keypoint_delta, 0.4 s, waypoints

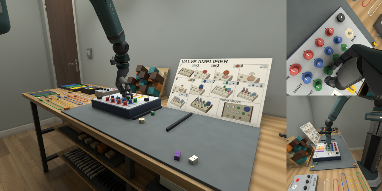R -79 176 756, 50 81 -30, -57 57 59, 11, tips 15 29 124, 16 66 125, 6 43 74. Base. Camera 266, 0 23 97, 100 1 0

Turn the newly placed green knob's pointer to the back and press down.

R511500504501497496497503502t500500500i499500500m500500500 B500500500
